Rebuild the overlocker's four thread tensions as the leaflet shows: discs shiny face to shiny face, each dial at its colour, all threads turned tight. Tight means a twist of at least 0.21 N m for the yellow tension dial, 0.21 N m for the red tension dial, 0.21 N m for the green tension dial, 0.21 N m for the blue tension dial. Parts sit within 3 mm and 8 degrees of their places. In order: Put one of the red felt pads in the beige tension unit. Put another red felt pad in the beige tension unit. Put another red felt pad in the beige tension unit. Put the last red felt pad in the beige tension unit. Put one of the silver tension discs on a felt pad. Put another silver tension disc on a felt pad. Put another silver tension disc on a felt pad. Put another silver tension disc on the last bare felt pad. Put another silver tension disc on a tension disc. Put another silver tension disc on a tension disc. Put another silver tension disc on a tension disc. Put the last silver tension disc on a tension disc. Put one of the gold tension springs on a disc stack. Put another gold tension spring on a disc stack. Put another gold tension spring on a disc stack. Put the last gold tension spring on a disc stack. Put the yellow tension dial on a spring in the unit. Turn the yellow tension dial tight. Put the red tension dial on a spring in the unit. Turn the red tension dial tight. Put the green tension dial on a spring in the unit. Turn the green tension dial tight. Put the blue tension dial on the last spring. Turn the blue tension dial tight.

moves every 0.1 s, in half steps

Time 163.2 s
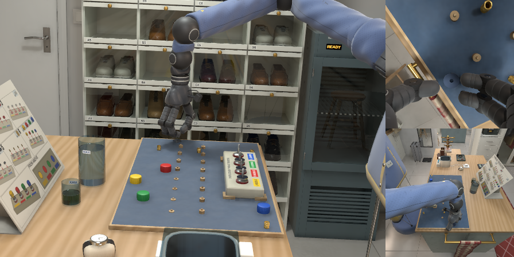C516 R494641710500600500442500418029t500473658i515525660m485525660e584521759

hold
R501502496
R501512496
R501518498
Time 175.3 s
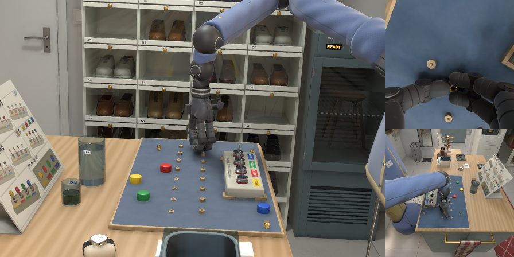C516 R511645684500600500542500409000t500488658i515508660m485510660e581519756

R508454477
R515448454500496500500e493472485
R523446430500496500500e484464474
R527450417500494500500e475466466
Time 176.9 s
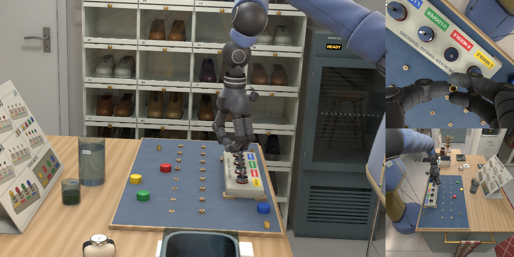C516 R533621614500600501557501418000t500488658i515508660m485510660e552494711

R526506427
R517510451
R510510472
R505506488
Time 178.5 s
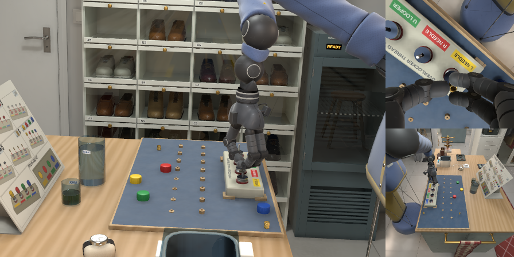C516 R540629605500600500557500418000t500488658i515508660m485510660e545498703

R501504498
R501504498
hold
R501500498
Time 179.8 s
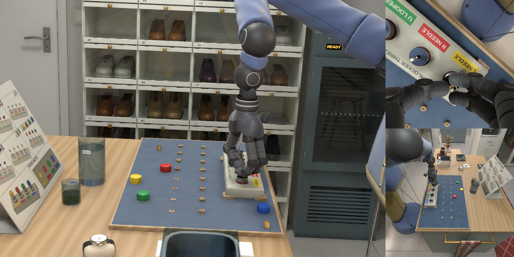C516 R540634605500600500557500418000t500488658i515508660m485510660e542501702

R501508498t500499500i500502500m500501500
Rt500495500i500507500m500506500
Rt500492501i500510500m500509500
Rt500493500i500510500
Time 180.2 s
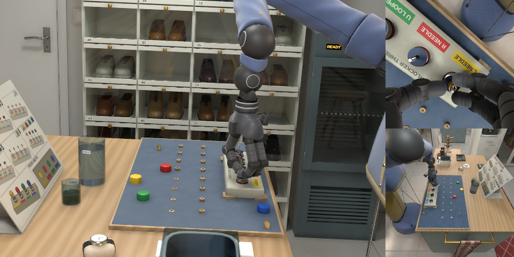C516 R540635605500600500557500418010t500482659i515515660m485515660e542502702

Ri500506500
hold
R501496498
R501482498e508488506
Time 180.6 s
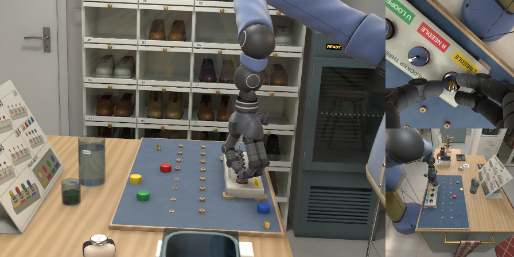C516 R540635605500600500557500418016t500480658i515519660m485518660e542502702

R504466493500498500500e514476504
R509458468500494500500e505474482
R514460437500490500500e491474448
R518476409502488499500e473480418
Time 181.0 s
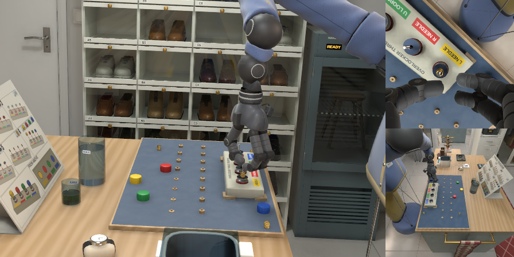C516 R542626596500600500561500421016t500480658i515519660m485519660e542496696

R523496395500484500500e466494400
R524514393500482500500e462508394
R525520394500482500500e462516395
R525528396499484498500e466522393
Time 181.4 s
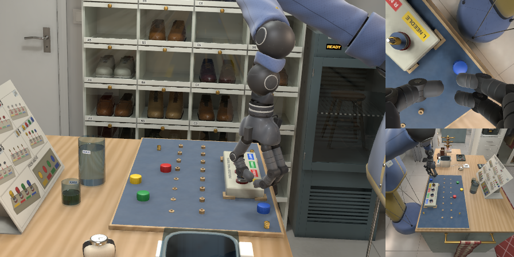C516 R547630573500600501571501429017t500480658i515519660m485519660e534496672

R524532399498486501500e470526394
R520536408498488501500e474530406
R520536421498490501500e478534419
R513532448e484530448
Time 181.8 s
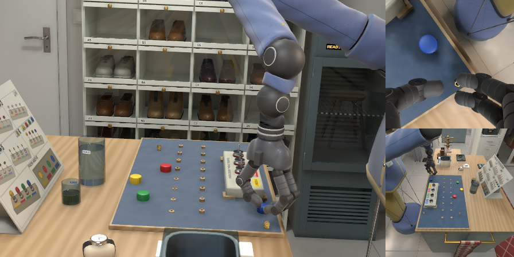C516 R551638555500600501577500436017t500480658i515519660m485519660e529501649

R506524473
R503512491
hold
hold
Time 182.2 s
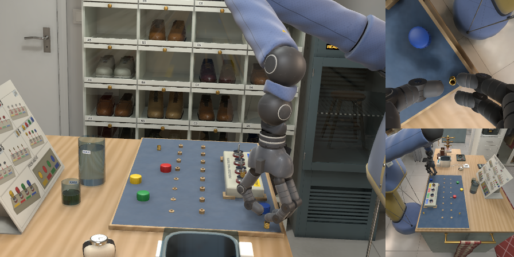C516 R551641553500600500576500436017t500480658i515519660m485519660e527504645

R503508497
R503518497
R503524497
R502522499
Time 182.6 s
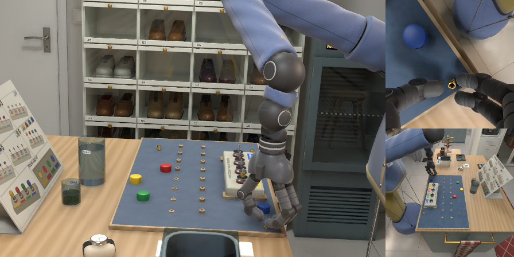C516 R551645553500600500576500436017t500480658i515519660m485519660e526507644

R502518499
R502512499
hold
hold
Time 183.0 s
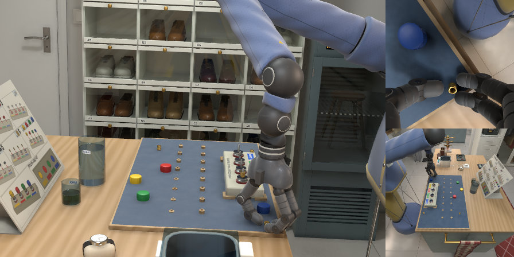C516 R551647553500600500576500436017t500480658i515519660m485519660e525509643

Rt500505500i500496500m500496500
R501498498t500506500i500495500m500495500
Rm500495500
Rt500504500i500495500m500495500
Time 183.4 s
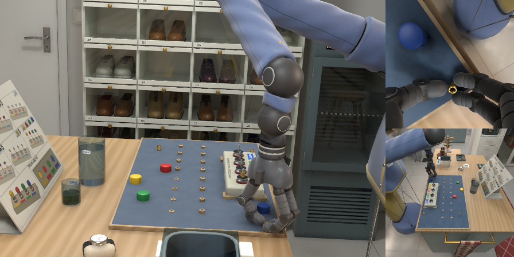C516 R551647553500600500576500436007t500485658i515514660m485514660e525509643

Rt500503500i500495500m500495500
Rt500503500i500495500m500495500
Rt500504500i500495500m500495500
Rt500499500i500500499m500499500
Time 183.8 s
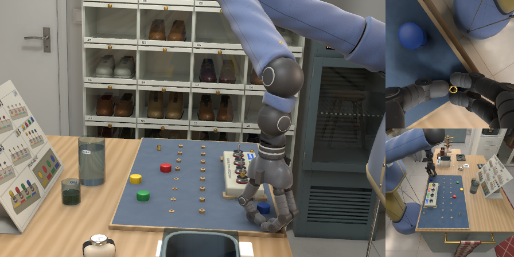C516 R551647553500600500576500436000t500488659i515510660m485509660e525509643

Rt500500499i500500499m500500499
Rm500500499
Rt500502499i500498500m500498499
hold
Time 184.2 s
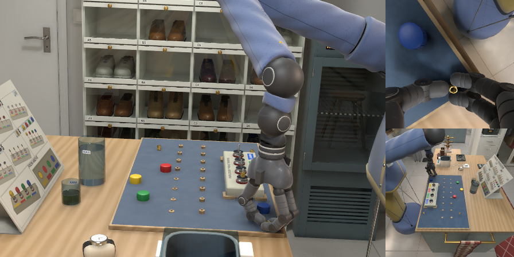C516 R551647553500600500576500436000t500488658i515510660m485509660e525509643

hold
R501488498
R502478499
R500466513e509474524
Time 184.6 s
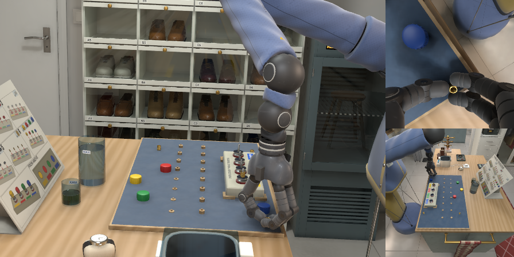C516 R551644553500600500576500436000t500488658i515509660m485509660e526508644

R496458528e515468542
R490454551e517468570
R485454574e520470594
R482458587e524472606
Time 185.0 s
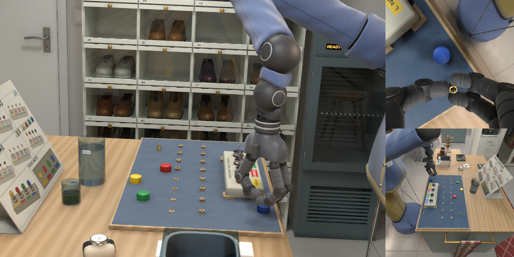C516 R548635566500600500576500436000t500488658i515509660m485509660e530500658

R482462593e529476608
R482468593502502499500e531482610
R482472593e535486609
R482476593e539490607
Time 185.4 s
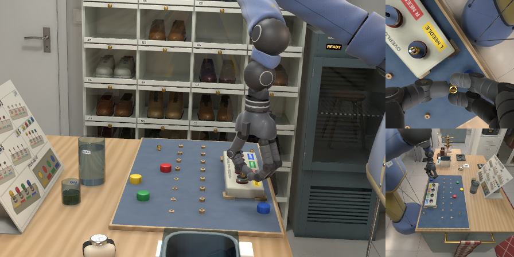C516 R544628587500600499576500435000t500488658i515509660m485509660e537495682

R483476595e544492604
R481478596502502499500e548496605
R482482593e548502603
R482486587e546506591
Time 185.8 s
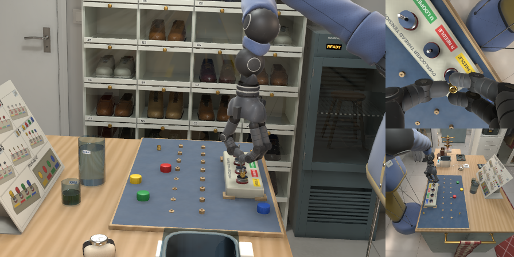C516 R540624609500600499575500434000t500488658i515509660m485509660e548494705

R485492574e541506573
R492498548
R496502528
hold
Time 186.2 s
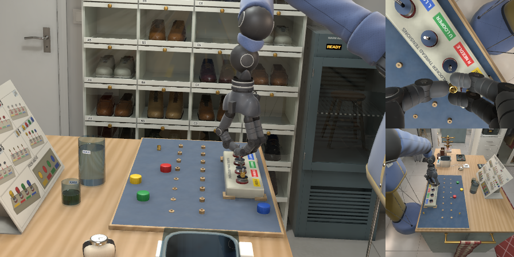C516 R538625619500600500575500434000t500488658i515509660m485509660e554496716

R500498500
hold
hold
R506502507
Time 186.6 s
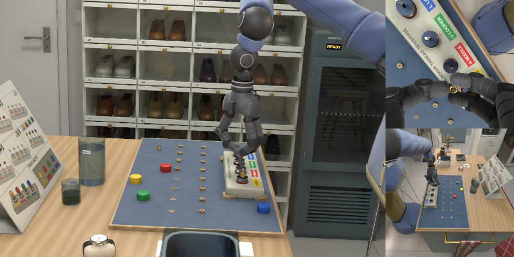C516 R538625619500600500575500434000t500488658i515509660m485509660e554495716

R511506515
R513510517
R512514511
R506514507
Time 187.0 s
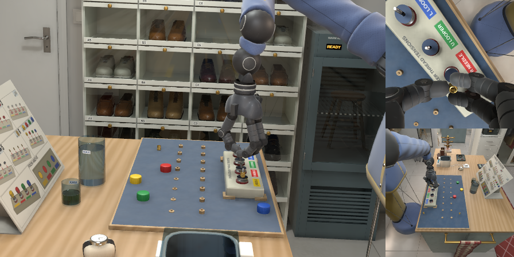C516 R540627623500600500575500434000t500488658i515509660m485509660e555498720

R502512501
R502508499
R503506497
R503504497
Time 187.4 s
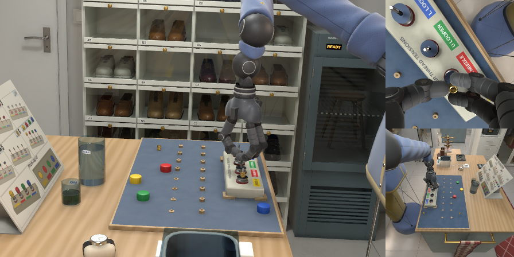C516 R540630623500600500575500434000t500488658i515509660m485509660e554499720

R501504498
R501502498
R501502498
hold
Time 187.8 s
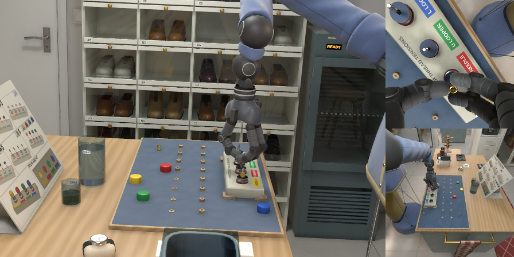C516 R540631623500600500575500434000t500488658i515509660m485509660e554500720

hold
hold
R504502499
R504506499e499504504
R501512498e496506501
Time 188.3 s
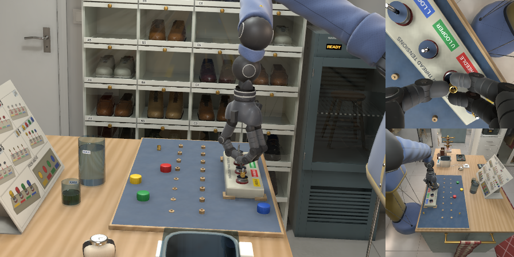C516 R540632623500600500575500434000t500488658i515509660m485509660e553500720

R501514498
R501514498
R501512498
R502508499t500499500i500501500m500502500
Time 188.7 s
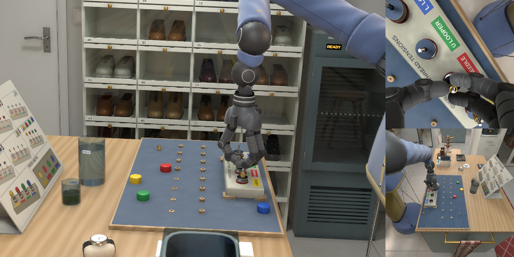C516 R540636623500600500575500434000t500488658i515509660m485509660e552502719

Rt500495500i500506500m500506500
Rt500492501i500509500m500509500
R501498498t500493500i500509500m500509500
Rt500496500
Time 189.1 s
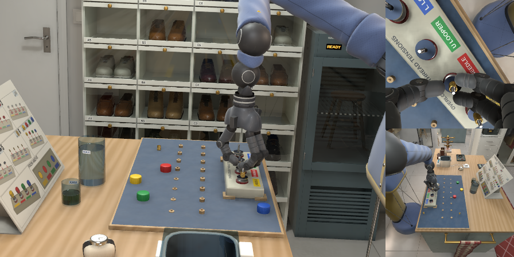C516 R540636623500600500575500434014t500481659i515518660m485517660e551503719

Ri500502500m500503500
R503494497
R503482497
R498466501
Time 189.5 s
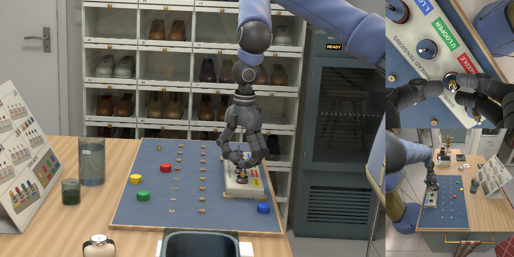C516 R540634623500600500575500434017t500480658i515519660m485519660e552502719

R480454518
R462452539e543484546
R443466559e545496553
R429482569e539508553
